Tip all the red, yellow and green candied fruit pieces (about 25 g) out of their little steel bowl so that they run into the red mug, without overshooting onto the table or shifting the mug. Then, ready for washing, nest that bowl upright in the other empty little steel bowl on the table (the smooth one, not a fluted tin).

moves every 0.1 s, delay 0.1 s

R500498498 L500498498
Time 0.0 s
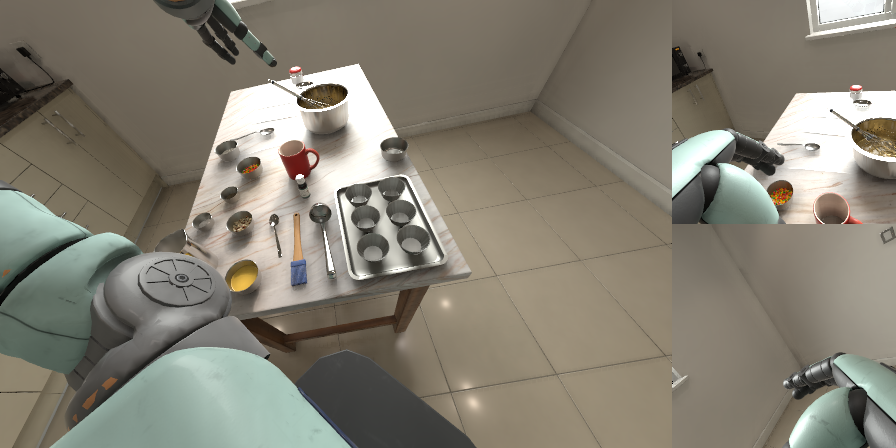C553 R548502319464525590593508535081t513490603i518589604m503590605e594489221 L463524356534585540576500435081t513510603i518411604m503411605e400496290 E538543

Lt500501500i500498500
Lt500507497i500492496m500495498
Lt500513493i500486493m500489494
Lt499516489i500482488m500483489
Lt500514489i500486489
Lt499509492i500491492m500491493
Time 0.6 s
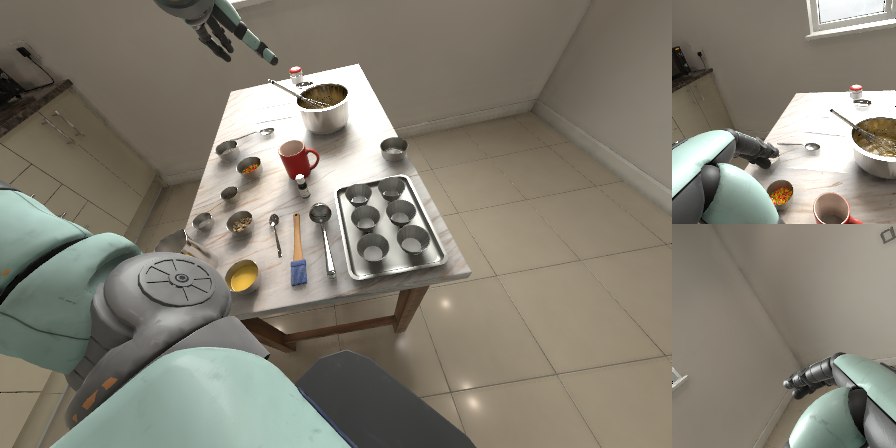C553 R548501319464525590593508535081t513490603i518589604m503590605e594489221 L463524356534585540576500435081t512522597i518399599m503400600e400496290 E538543

Li500494494m500494495
Lt501502498i500497497
Lt501501499m500498498
L500499499
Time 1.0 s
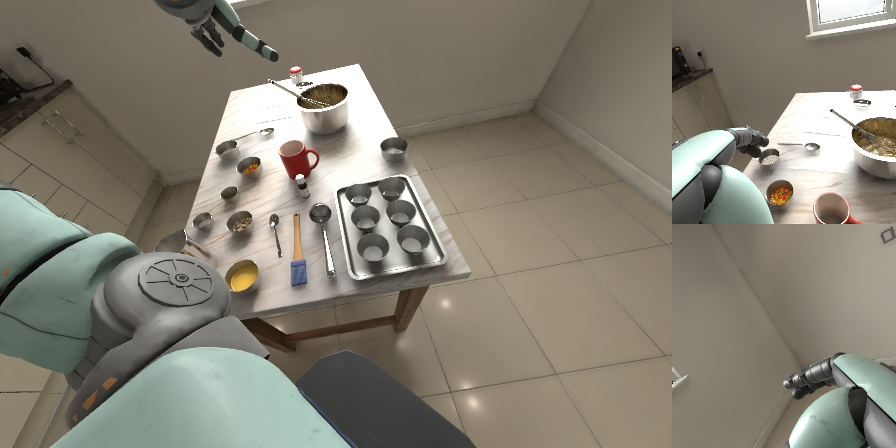C553 R548501319464525590593508535081t513490603i518589604m503590605e594489221 L463524356534585540576500435081t512531589i518389590m503390592e400496290 E538543

L499502502499500498500
L497506508498500496500e499503503
R500499499 L495510514496500493500e498502502
L493513520495500490500e497505503
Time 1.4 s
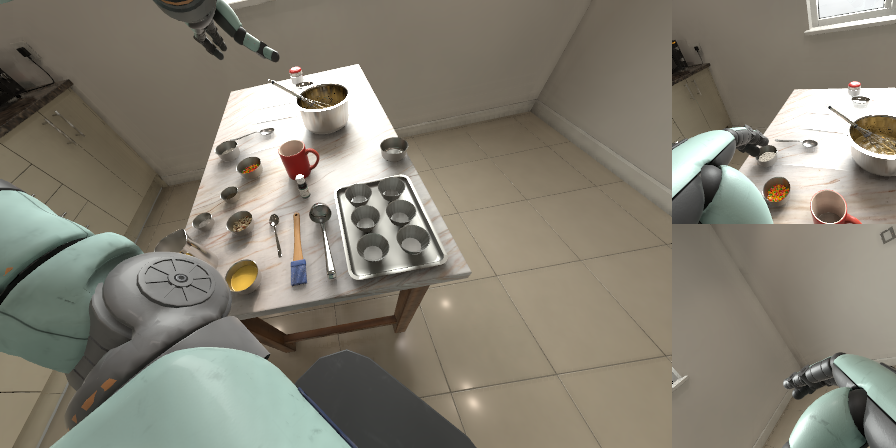C553 R548501319464525590593508535081t513490603i518589604m503590605e594489221 L463527359538584538576495435081t513531589i518390590m503389591e399497291 E538543

L490517526496500488500e495508505
L486522531497499487500e494510506
L482526535498499486500e493511506
L476530538500500486500e493513506
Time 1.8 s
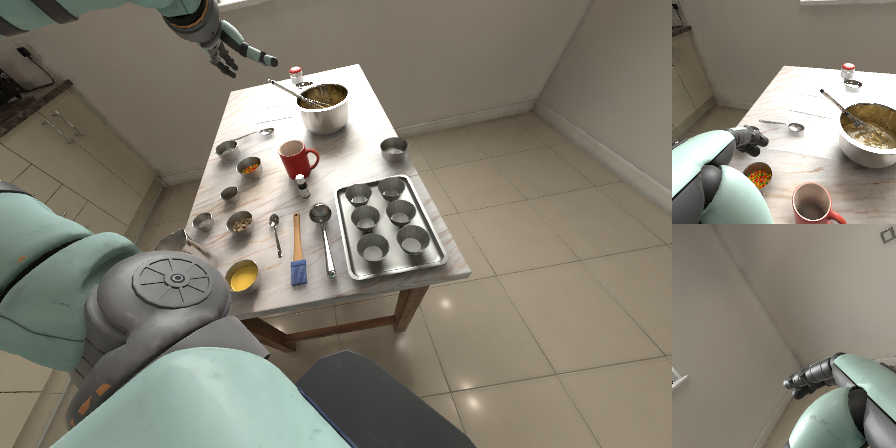C553 R548502319464525590593508535081t513490603i518589604m503590605e594489221 L458536372553578533574476437081t513531589i518390590m503389591e396501293 E538543

L469532539502500486500
L463536538505500488500
L457539535508500491500
L452542530510500494500e492516507
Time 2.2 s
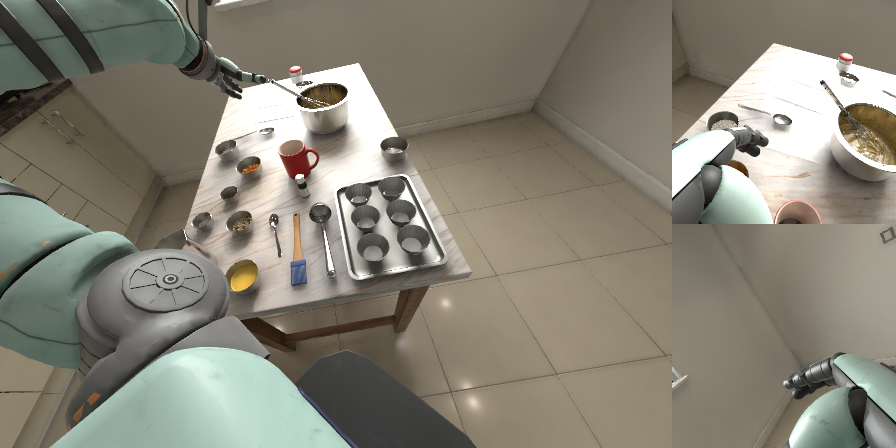C553 R548501319464525590593508535081t513490603i518589604m503590605e595489221 L444551390568565535567465435081t513531589i518390590m503389591e393507295 E538543

L448543523511500497500e492518507
L447544515511501500500e494516506
L448542507511501503500e495515505
L450538499511502505500e495513505
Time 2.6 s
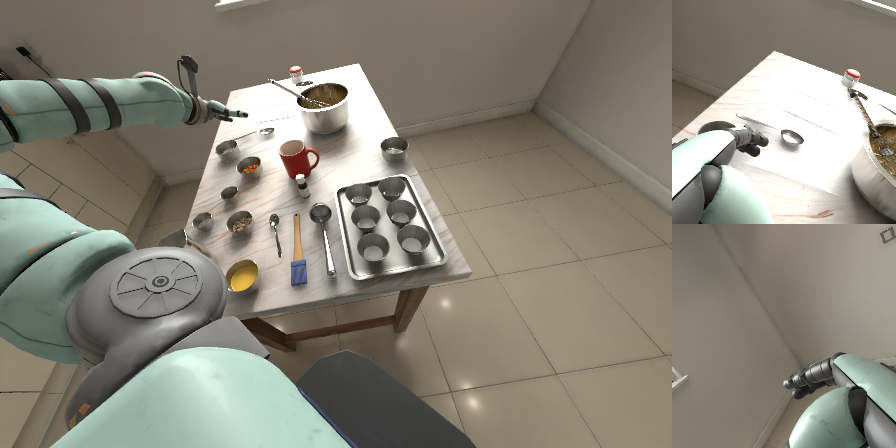C553 R548501319464525590593508535081t513490603i518589604m503590605e595489221 L425569399571557542565471429081t513531589i518390590m503389591e391513297 E538543

L454534493510503506500e496511505
L459529489508504507500e497511504
L465524488507504507500e498510504
L473519488506503506500e499508503
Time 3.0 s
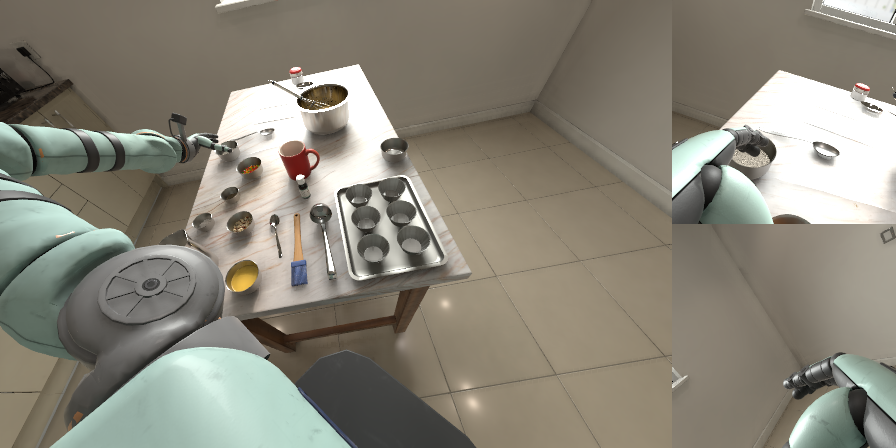C553 R549502319464525590593508535081t513490603i518589604m503590605e595489221 L403587397568556546562489422081t513531589i518390590m503389591e389519298 E538543

L479513488505502505500e499506502
L486509490503502504500e499504502
L492503494
L497500496500500501500
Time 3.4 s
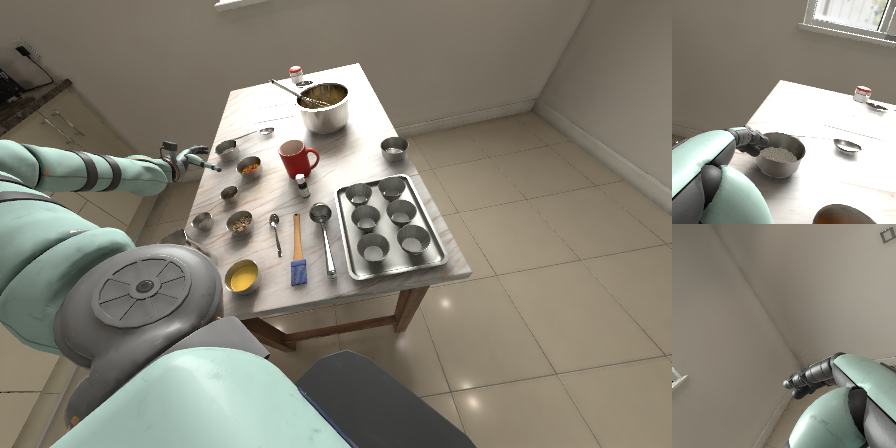C553 R549502319464525590593508535081t513490603i518589604m503590605e595489221 L395593393566558547559498419081t513531589i518390590m503389591e388521299 E538543

L500499498
hold
hold
hold
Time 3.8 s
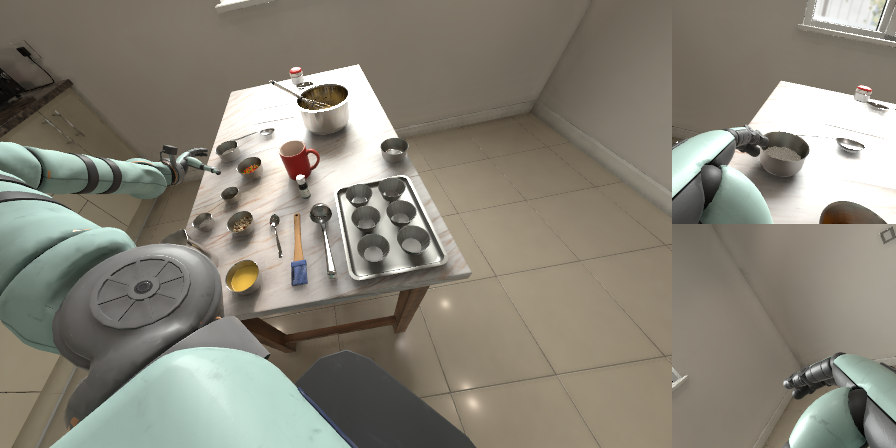C553 R549502319464525590593508535081t513490603i518589604m503590605e595489221 L395594393566558547559498419081t513531589i518390590m503389591e388521299 E538543

hold
L500497498
L500496497
hold
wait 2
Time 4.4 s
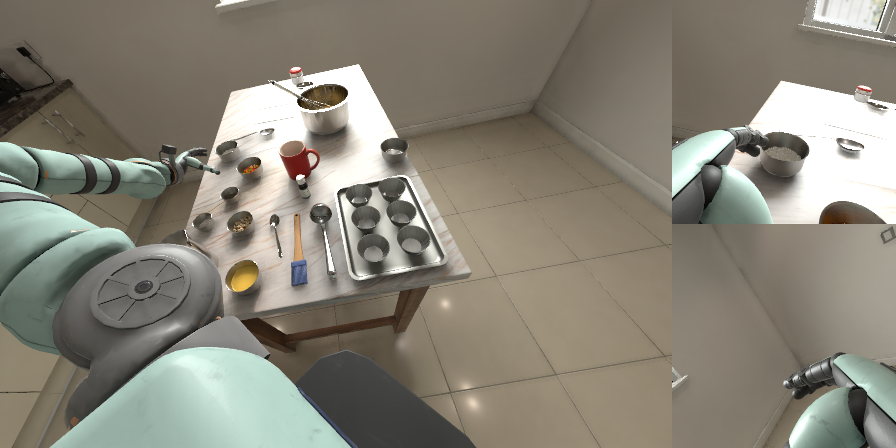C553 R549502319464525590593508535081t513490603i518589604m503590605e595489221 L395593392566558547559498419081t513531589i518390590m503389591e388521298 E538543

L506501502t500495504i500507505m500505504
L513505506
L522511511i500507505m500505504
L528517515t500495504i500506504m500505504
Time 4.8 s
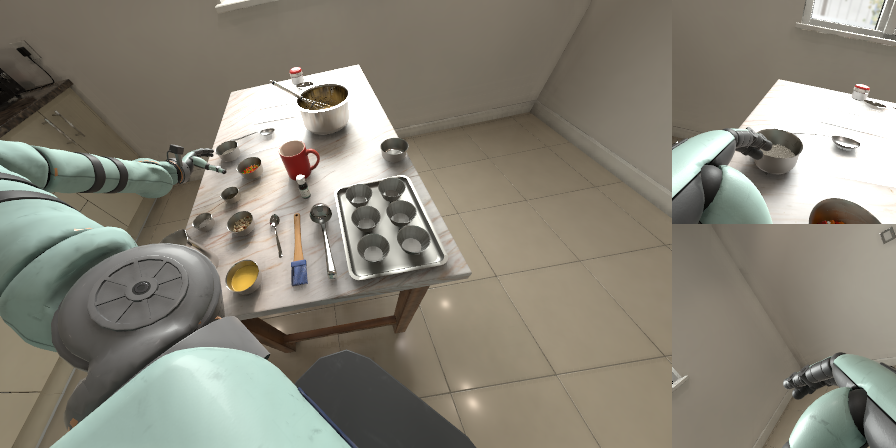C553 R549502319464525590593508535081t513490603i518589604m503590605e595489221 L399595395566558547559498419081t513527592i518395594m503393594e388522300 E538543

L527520515t500494505m500505504
L523521513t500497503i500504503m500505504
L517517509m500504503
L510512505t500499500i500502501m500504502
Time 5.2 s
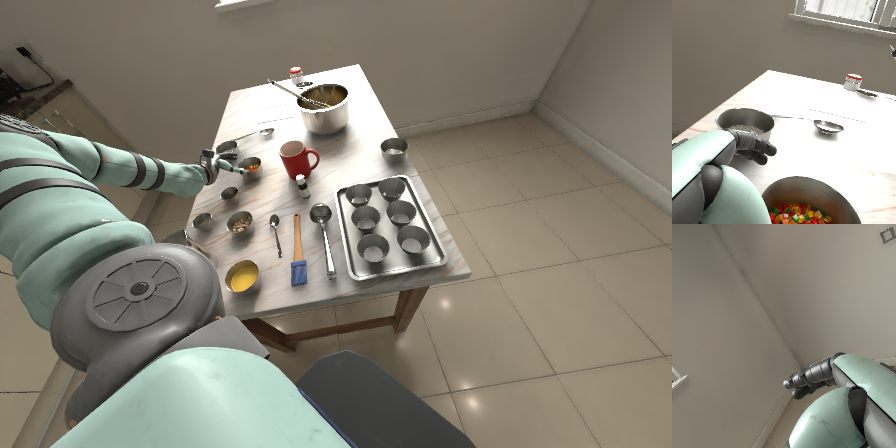C553 R549502319464525590593508535081t513490603i518589604m503590605e595489221 L410605401566558547559498419081t513522597i518401598m503399599e394526311 E538543

L506508502t500498501i500502501
L503504500t500497502i500501500m500501500
L501501499t500497502i500504502m500502501
L501499499t500501499i500500501m500500501
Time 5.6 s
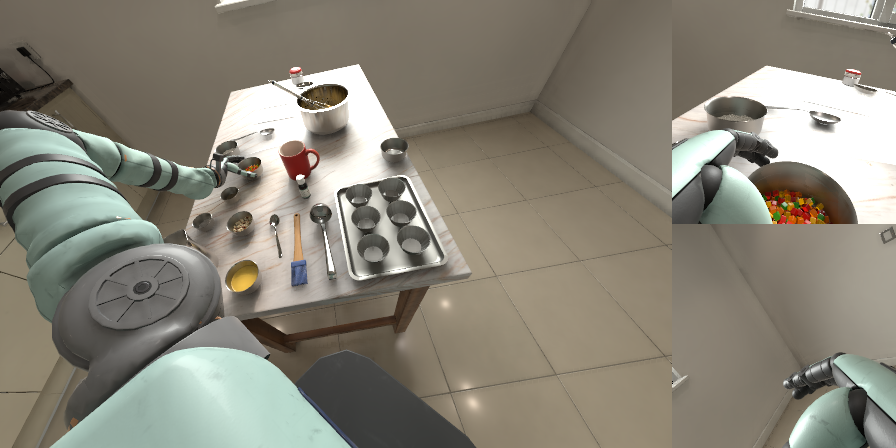C553 R549502319464525590593508535081t513490603i518589604m503590605e595489221 L412609403566558547559498419081t513520598i518404600m503402600e397528316 E538543

Lt500498501i500499500
Lt500492503i500503501m500503501
Lt500496502i500506503m500505503
Lt500493504i500510505m500510504
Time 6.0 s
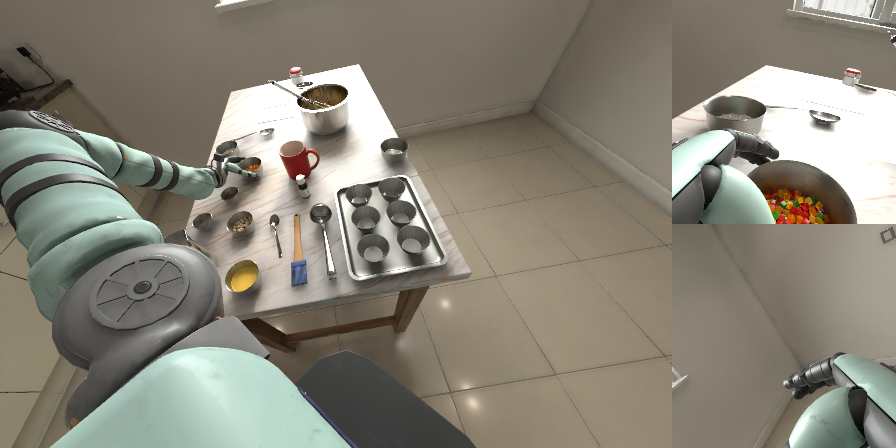C553 R549502319464525590593508535081t513490603i518589604m503590605e595489221 L412609403566558547559498419081t513515600i517406601m503405602e397528317 E538543

Lt500493504i500510504m500512503
Lt500494503i500511502m500512501
Lt500505497i500497499m500511500
Lt500497501i500504501m500500501
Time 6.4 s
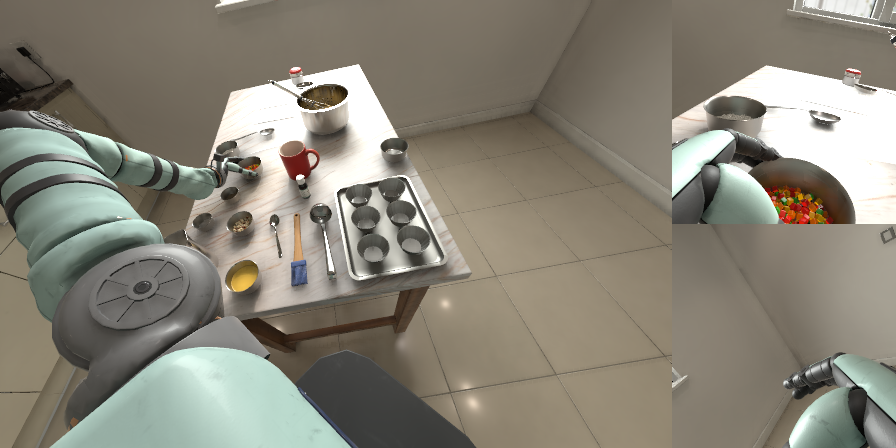C553 R549502319464525590593508535081t513490603i518589604m503590605e595489221 L412609403566558547559498419081t513514602i518414604m503419605e397528317 E538543

Lt500484504i500509502m500499500
Lt500474506i500516503m500502500
Lt500475505i499516503m500505500
Lt500478504i499517503m500506500
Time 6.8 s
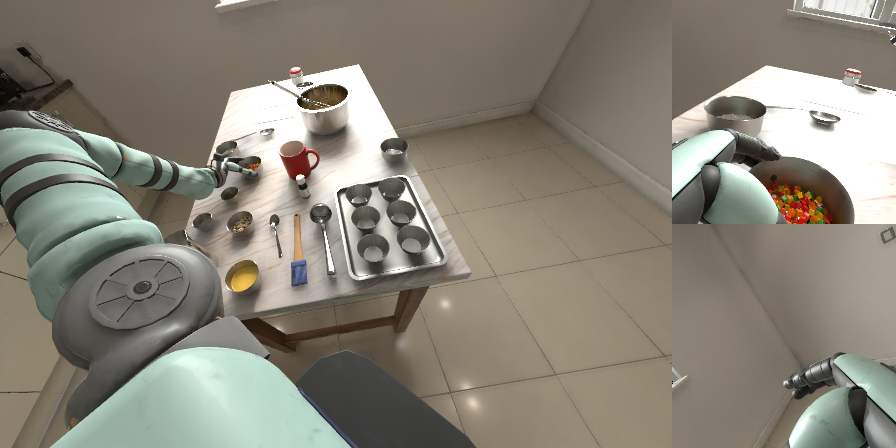C553 R549502319464525590593508535081t513490603i518589604m503590605e595489221 L412609403566558547559498419080t513509604i518414604m503418605e397528317 E538543

Lt500482503i499518503
Li499519503
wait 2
Lt500491502i499508502m500503500
L500498499500501500500t500499500i500499500m500499500
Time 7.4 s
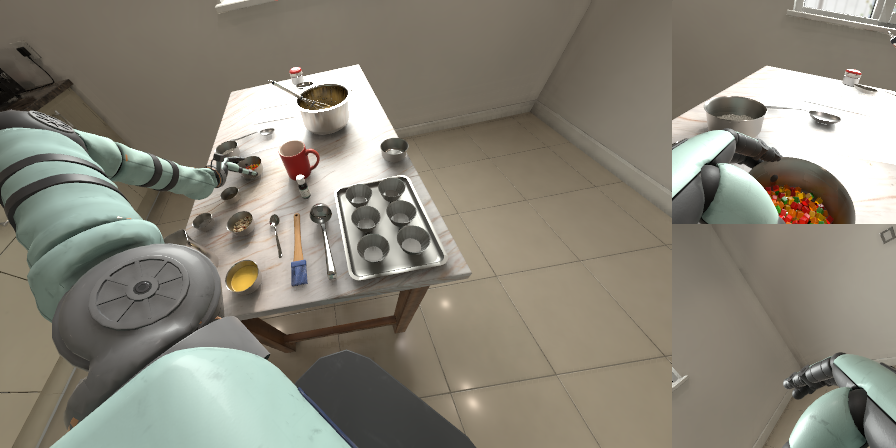C553 R549502319464525590593508535081t513490603i518589604m503590605e595489221 L412609403566558547559498419078t513508604i518415605m503419605e397528317 E538543

Lt500501500i500499500
L500498499501502500500i500499500m500498500
L500497500501505500500t500501500i500499500m500497500
L500498500500508500500i500499500m500497500
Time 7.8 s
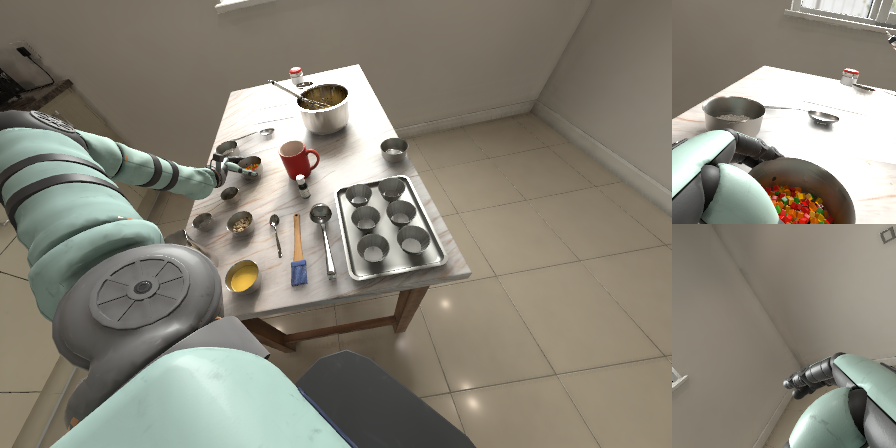C553 R549502319464525590593508535081t513490603i518589604m503590605e595489221 L412609403567558546557499418081t513511603i518411604m503418605e397528317 E538543

L499498501500509500500t500505497i499496498m500490498
L500498501500508500500t500505497i499496498
L500498499500505500500i499496497
L500498498t501500500i500497498
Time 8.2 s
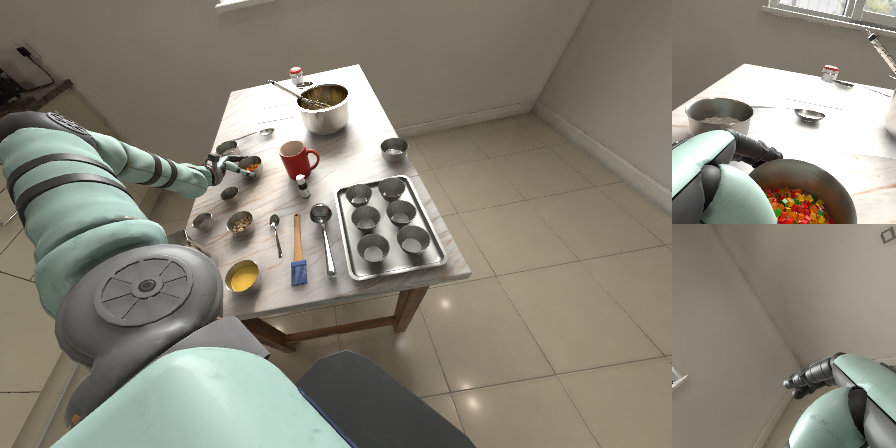C553 R549502319464525590593508535081t513490603i518589604m503590605e595489221 L412609403573558537546499411081t513515601i518408603m503408604e399530319 E538543

Li500499499
Lt500502499i500505502m500502501
Lt499498501i500510502m500508502
Lt499492503i500513501m500511501
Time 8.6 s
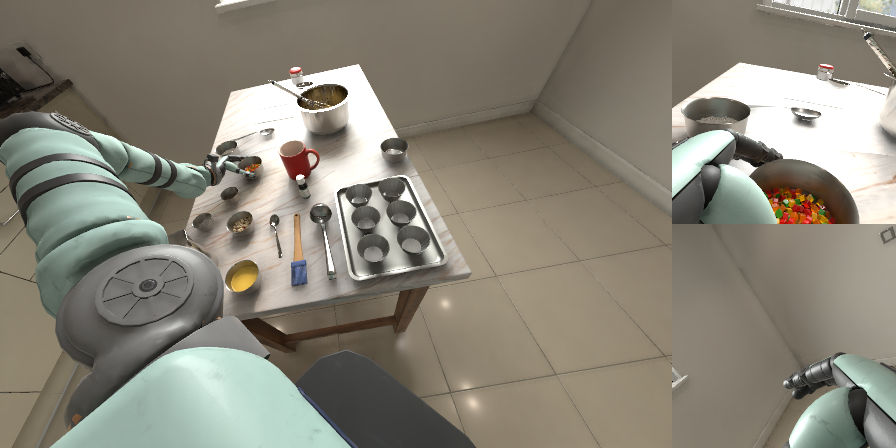C553 R549502319464525590593508535081t513490603i518589604m503590605e595489221 L412609403573558536545499411081t513515601i517410604m503408604e399530319 E538543

Lt500488504i500511500m500510501
Lt500497501i500498500m500507500
Lt500496501i500504501m500501500
Lt500489502i500512502m500502501
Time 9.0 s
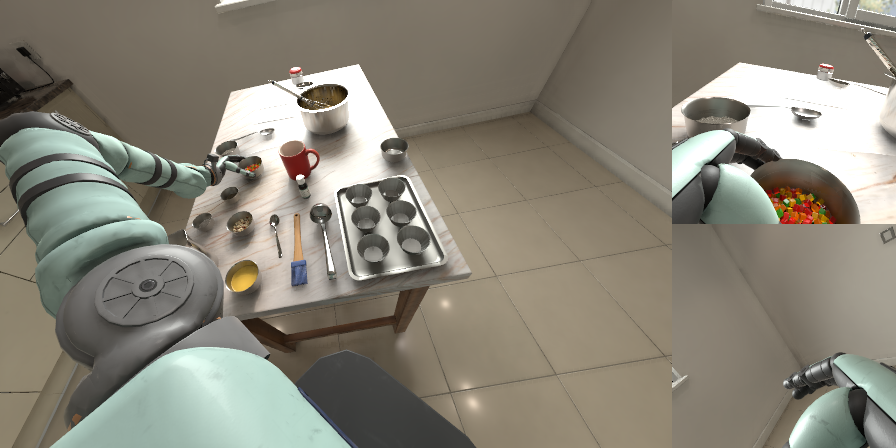C553 R549502319464525590593508535081t513490603i518589604m503590605e595489221 L412609403573558536545499411079t513510603i517418605m503419605e399530319 E538543

Lt500482503i500517502m500503501
Li500516501
Lt500478504i499522499m500509499
Li499523499
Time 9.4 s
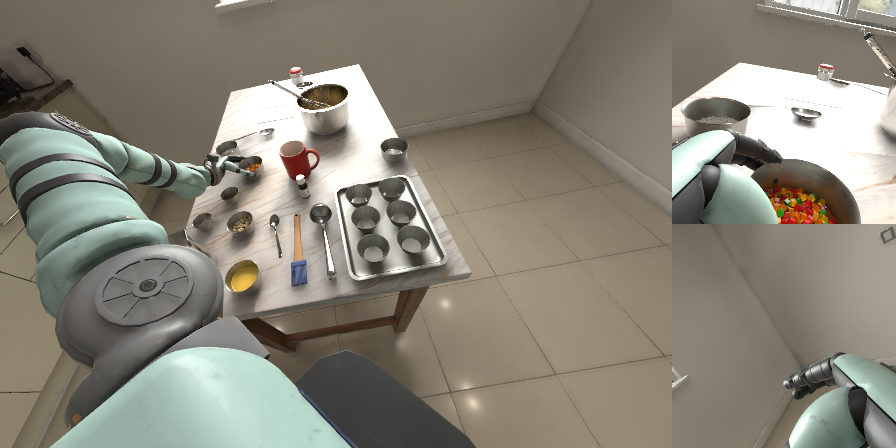C553 R549502319464525590593508535081t513490603i518589604m503590605e595489221 L412609403573558536546499411075t512508603i518419606m503422606e399530319 E538543

Li499521499
Lt501476504i499519500m500506500
L500498499
L500494499
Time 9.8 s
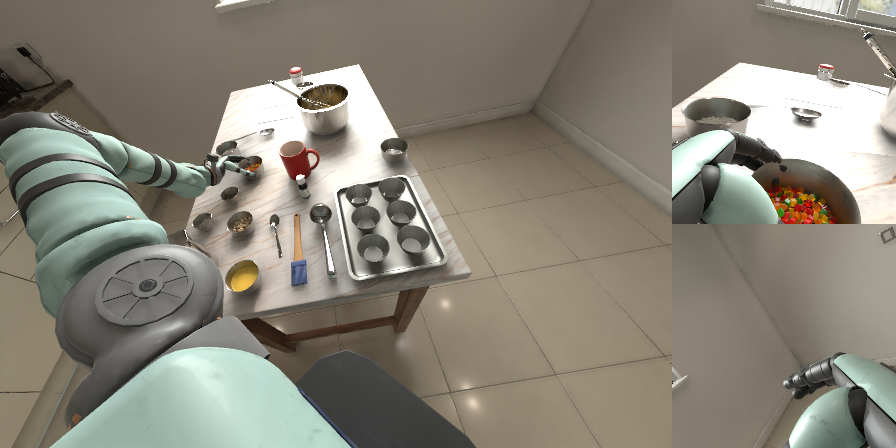C553 R549502319464525590593508535081t513490603i518589604m503590605e595489221 L412609403573558536546499411076t512510603i518420605m503423606e399530319 E538543

L501487499
L503476498500500500500
L506466496499500500500t501478504i500522500m501508499
L512458491497500502500
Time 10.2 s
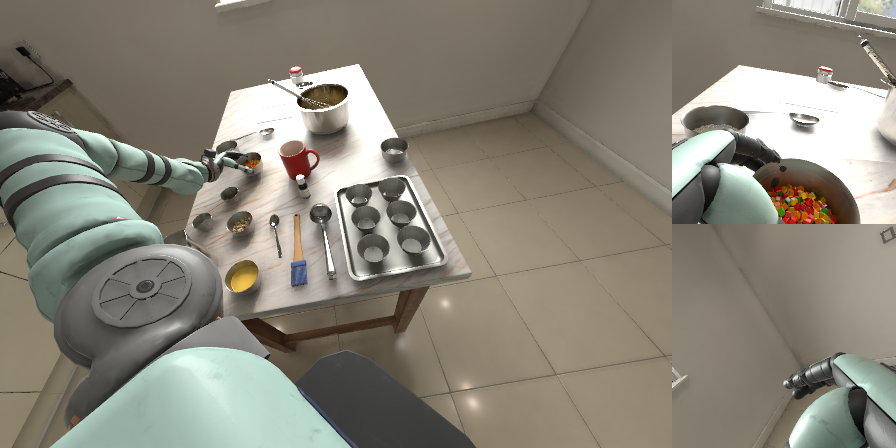C553 R549502319464525590593508535081t513490603i518589604m503590605e595489220 L413602403573559536546498411075t512509604i517420605m503422606e394526312 E538543

L518454487495500504500
L523458485494500509500
L526466485493499513500t501480501i500510499m500506499
L531475484492499515500t501488498i500500499e515467496
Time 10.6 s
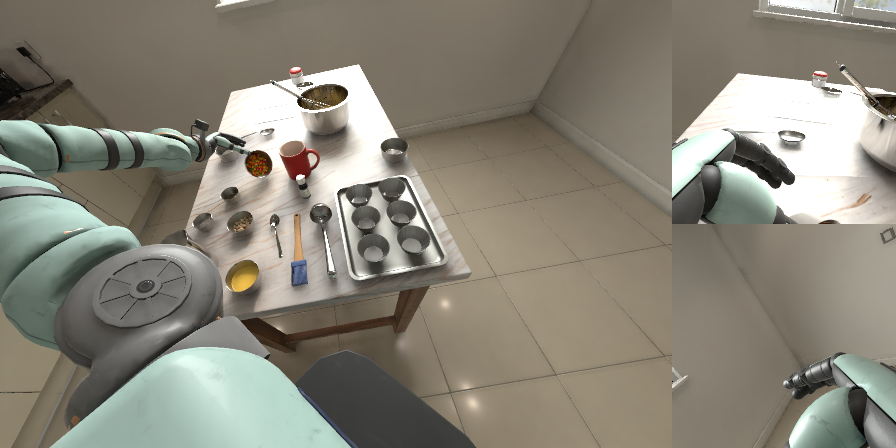C553 R549502319464525590593508535081t513490603i518589604m503590605e595489221 L420586399567566533547496412045t513492607i517439605m504429605e390519302 E538543

L531485484492500513500t500508497i500485500m499495500
L517494490t499513498
L504498496499501501500m500495501
hold
